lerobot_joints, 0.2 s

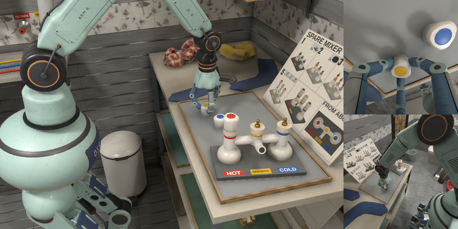R joints -18 34 105 -4 34 160, 450 157 48, 0 0 -100, -75 -66 0, 36, tips 0 -25 146, 22 13 146, -23 14 146. Torso joints 280. Base. Camera 366 -806 645, -4 84 -54, 100 1 -6
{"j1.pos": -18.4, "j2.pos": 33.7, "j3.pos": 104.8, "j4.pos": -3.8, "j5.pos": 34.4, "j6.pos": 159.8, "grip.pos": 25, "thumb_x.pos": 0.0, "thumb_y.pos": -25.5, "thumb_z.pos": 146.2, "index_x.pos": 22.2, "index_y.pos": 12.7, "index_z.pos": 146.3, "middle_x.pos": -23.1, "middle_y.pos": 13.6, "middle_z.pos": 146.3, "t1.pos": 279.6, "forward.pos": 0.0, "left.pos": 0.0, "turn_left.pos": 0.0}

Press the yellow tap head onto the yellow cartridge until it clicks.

{"j1.pos": -18.4, "j2.pos": 33.4, "j3.pos": 104.8, "j4.pos": -3.8, "j5.pos": 34.7, "j6.pos": 159.7, "grip.pos": 15, "thumb_x.pos": 0.0, "thumb_y.pos": -16.7, "thumb_z.pos": 143.3, "index_x.pos": 10.6, "index_y.pos": 6.2, "index_z.pos": 141.5, "middle_x.pos": -11.6, "middle_y.pos": 7.0, "middle_z.pos": 141.7, "t1.pos": 279.7, "forward.pos": 0.0, "left.pos": 0.0, "turn_left.pos": 0.0}
